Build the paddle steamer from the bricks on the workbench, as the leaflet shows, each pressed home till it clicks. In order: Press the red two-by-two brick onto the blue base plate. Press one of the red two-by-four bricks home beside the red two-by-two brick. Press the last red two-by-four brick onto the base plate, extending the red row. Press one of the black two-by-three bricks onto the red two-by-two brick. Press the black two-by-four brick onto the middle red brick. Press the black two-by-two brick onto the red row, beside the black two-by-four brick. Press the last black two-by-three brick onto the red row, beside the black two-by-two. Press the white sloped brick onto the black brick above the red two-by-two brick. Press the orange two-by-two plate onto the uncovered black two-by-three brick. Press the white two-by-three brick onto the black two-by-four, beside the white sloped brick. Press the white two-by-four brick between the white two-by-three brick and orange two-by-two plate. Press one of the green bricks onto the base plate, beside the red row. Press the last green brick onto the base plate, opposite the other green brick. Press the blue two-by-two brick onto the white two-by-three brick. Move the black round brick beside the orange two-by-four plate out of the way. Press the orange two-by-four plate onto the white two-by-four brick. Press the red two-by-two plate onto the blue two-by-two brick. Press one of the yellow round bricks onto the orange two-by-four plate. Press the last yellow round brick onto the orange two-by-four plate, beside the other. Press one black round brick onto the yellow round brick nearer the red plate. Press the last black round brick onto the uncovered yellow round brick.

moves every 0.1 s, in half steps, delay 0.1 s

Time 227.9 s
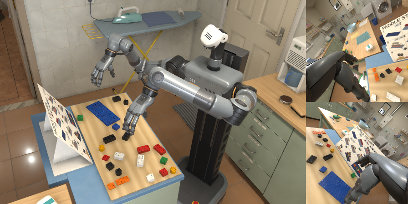C538 R448732592499600499435499424096t517487622i529606624m506607625r482607621e499751658 L495712485500600500565500576096t517513622i529394623m506393625r482393621e594688478

hold
R500496500 L500496500
R500488500e500488500 L500488500e500488500
R500478500e502478500 L500478500e500476500
R502468500e502468500 L500466500e500466500
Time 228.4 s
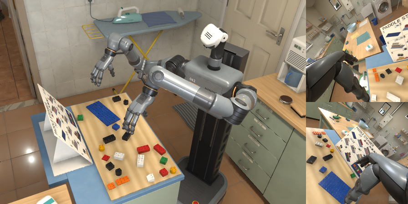C538 R447730592499600499435499424096t517487622i529606624m506607625r482607621e498750658 L495711485500600500565500576096t517513622i529394623m506393625r482393621e594687478

R502458500e500460500 L502458500e500460500
R500448500e496452499 L502448502e500454502
R500446500e496452499 L500448500e498454502
R500450500e498454500 L500450500e498454502
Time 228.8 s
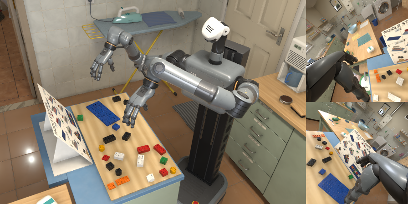C538 R448720592499600499435499424096t517487622i529606624m506607625r482607621e498742658 L496701485500600500565500576096t517513622i529394623m506393625r482393621e594678478

R500456500e500456500 L500456500e500456500
R500458500e502458502 L500458500e500458500
R502458500e500458502 L500458500e500458500
R502460500e500460500 L502460500e500460500
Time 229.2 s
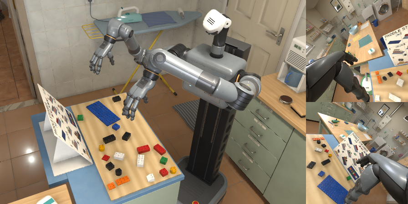C538 R448710592499600499435499424096t517487622i529606624m506607625r482607621e498732658 L495691485500600500565500576096t517513622i529394623m506393625r482393621e593669479

R500460500e500460500 L502460500e502460500
R500460500e500460500 L500462500e500460500
R500460500e500460500 L500460500e500460500
R500462500e502462500 L500462500e500462500
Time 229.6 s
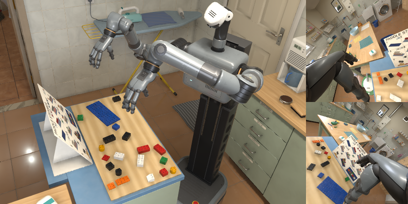C538 R448702592499600499435499424096t517487622i529606624m506607625r482607621e498723658 L495682485500600500565500576096t517513622i529394623m506393625r482393621e594660479

R500458500e500460500 L500458500e500458500
R502458500e500460500 L500458500e500458500
R502458500e500460500 L500458500e500458500
R500460500e502460502 L502460502e500460500
